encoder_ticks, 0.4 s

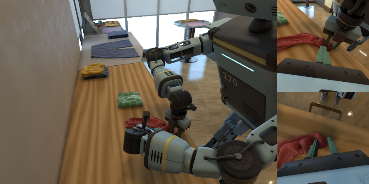R joints 100 16 -102 110 72 -82 70, 364 -21 818, 1 -4 -100, -45 89 -3, 32. L joints 89 14 -81 60 -52 90 -100, 452 -6 879, -67 -56 -50, -64 77 0, 0. Torso joints 437. Base. Camera 652 506 1445, -18 -82 -55, -97 24 -4
3184,2229,883,3300,2868,1117,2849,32,3063,2208,1130,2725,1456,3069,907,0,437,0,0,2048

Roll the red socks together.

3180,2231,880,3300,2863,1120,2848,32,3063,2208,1130,2725,1456,3069,907,3,437,0,0,2048
